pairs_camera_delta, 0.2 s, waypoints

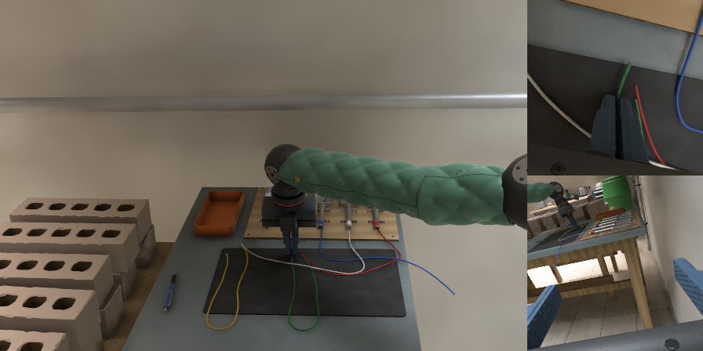R 871 -44 1576, -99 10 7, 3 -37 93, 110. L 60 155 1416, 7 83 55, 99 0 -13, 3. Camera 1544, -5 -92 -39

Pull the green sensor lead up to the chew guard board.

R: position x=+1 y=+0 z=+0 rotation rx=+0.0 ry=+0.0 rz=+0.1 | L: position x=-20 y=-15 z=+16 rotation rx=-0.2 ry=-3.2 rz=-1.4 grip=+3
